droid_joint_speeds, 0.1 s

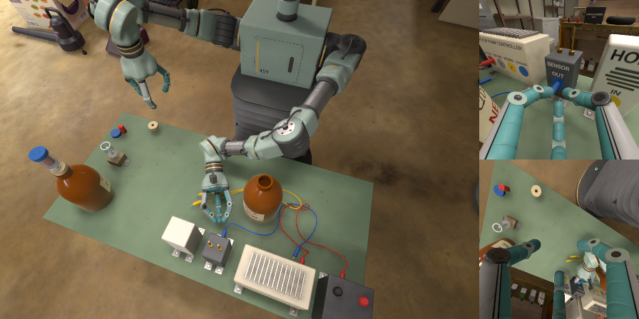R joints 131 55 -101 106 -111 134 93, 408 -310 310, 0 0 -100, 0 100 0, 66, tips 0 -41 147, 35 20 146, -35 21 147. L joints 84 -10 -117 76 73 -130 -69, 638 -24 73, 86 43 -27, 51 -71 50, 18, tips 0 15 144, 16 -10 145, -15 -10 146. Torso joints 246. Base. Camera 827 139 850, -47 -20 -86, -34 94 -3

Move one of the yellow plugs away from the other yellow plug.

[0.00, 0.00, 0.00, 0.00, 0.00, 0.00, 0.00, 0.54, 0.000, 0.000, 0.000, 0.000, 0.000, 0.000, 0.000, 0.000, 0.000, 0.26, 0.36, 0.15, 0.69, -0.54, 0.77, -0.23, 0.84, 0.000, 0.000, 0.000, 0.000, 0.000, 0.000, 0.000, 0.000, 0.000, 0.000, 0.000, 0.000, 0.00]
